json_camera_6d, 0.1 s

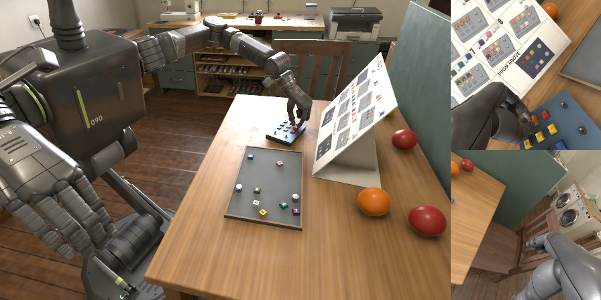R -198 87 349, 4 80 60, 87 27 -42, 96, tips 15 -12 123, 21 106 124, 4 106 125, -13 107 122, -28 104 102. L 262 -98 972, 3 80 59, -80 -34 50, 0, tips 15 -36 124, 16 -57 126, 6 -44 74, -10 -40 66, -21 -39 59. Camera 560, -4 -80 -60
{"right": {"position": [-0.198, 0.087, 0.349], "rotation": [0.497, -0.533, 0.684, 0.867, 0.273, -0.418], "gripper": 0.096, "thumb": [0.015, -0.012, 0.123], "index": [0.021, 0.106, 0.124], "middle": [0.004, 0.106, 0.125], "ring": [-0.013, 0.107, 0.122], "little": [-0.028, 0.104, 0.102]}, "left": {"position": [0.262, -0.098, 0.972], "rotation": [-0.603, 0.489, -0.630, -0.797, -0.337, 0.502], "gripper": 0.000, "thumb": [0.015, -0.036, 0.124], "index": [0.016, -0.057, 0.126], "middle": [0.006, -0.044, 0.074], "ring": [-0.010, -0.040, 0.066], "little": [-0.021, -0.039, 0.059]}}

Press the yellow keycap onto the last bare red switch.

{"right": {"position": [-0.198, 0.087, 0.349], "rotation": [0.498, -0.533, 0.684, 0.867, 0.273, -0.418], "gripper": 0.096, "thumb": [0.015, -0.012, 0.123], "index": [0.021, 0.106, 0.124], "middle": [0.004, 0.106, 0.125], "ring": [-0.013, 0.107, 0.122], "little": [-0.028, 0.104, 0.102]}, "left": {"position": [0.259, -0.102, 0.960], "rotation": [-0.607, 0.487, -0.628, -0.794, -0.340, 0.504], "gripper": 0.017, "thumb": [0.015, -0.025, 0.124], "index": [0.015, -0.069, 0.125], "middle": [0.006, -0.044, 0.075], "ring": [-0.010, -0.040, 0.066], "little": [-0.021, -0.039, 0.059]}}
